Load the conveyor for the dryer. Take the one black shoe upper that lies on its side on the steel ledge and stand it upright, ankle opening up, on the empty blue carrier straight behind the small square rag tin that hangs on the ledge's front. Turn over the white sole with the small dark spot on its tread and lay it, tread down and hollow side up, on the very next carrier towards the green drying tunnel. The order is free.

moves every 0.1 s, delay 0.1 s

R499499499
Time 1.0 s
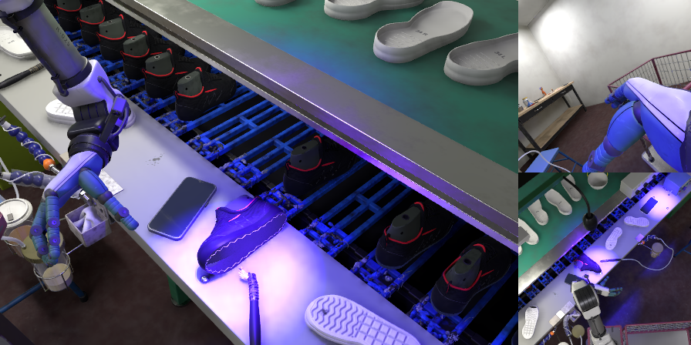C543 R442640361552543426426479436096t515488623i521606624m504606625r487607622e397541404

R499500500502501498500
R500501501504503496500
R501504503508506492500
R503507505512508487500
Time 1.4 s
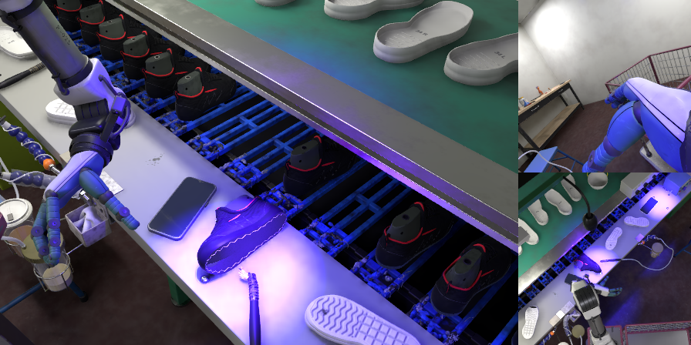C543 R443641361551544426423484438096t515488623i521606624m504606625r487607622e397541403

R504510507516511483500
R505512508520514480500
R506513509521517479500
R507514511522518479500
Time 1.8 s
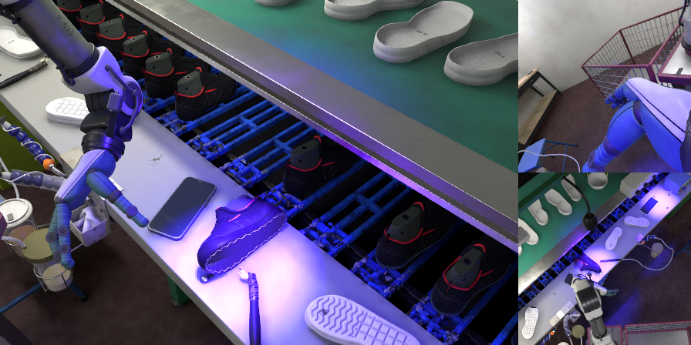C543 R445646365550548428414518452096t515488623i521606624m504606625r487607622e395539401

R508514512521518479500
R507513511520518479500
R508512511520519480500
R508512512520520481500
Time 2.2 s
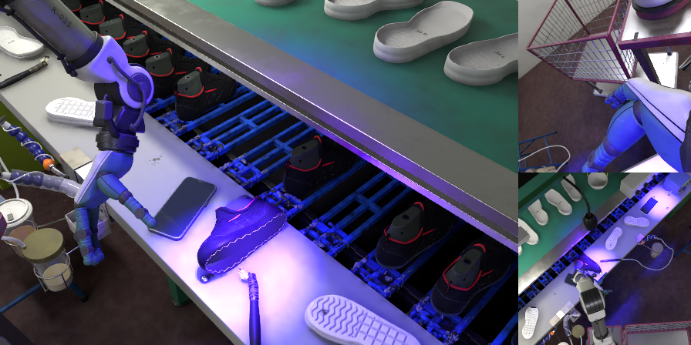C543 R448653370547553429417554486096t515488623i521606624m504606625r487607622e393537396

R510512513520521481500
R510512513520522481500
R510511512519522481500
R511510513519523481500
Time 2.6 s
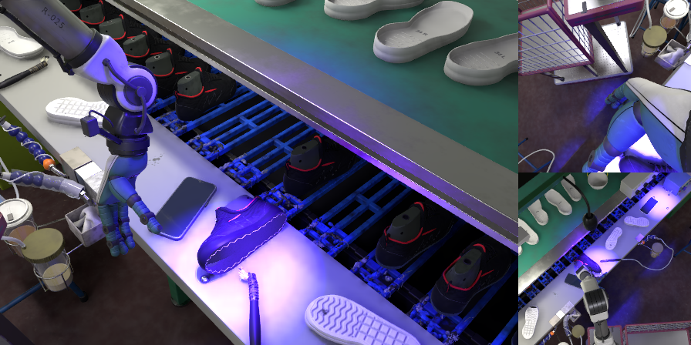C543 R452658376541560432437573527096t515488623i521606624m504606625r487607622e391536392

R511509513519523482500
R511508512519523483500
R512507512518524483500
R512506512517524483500
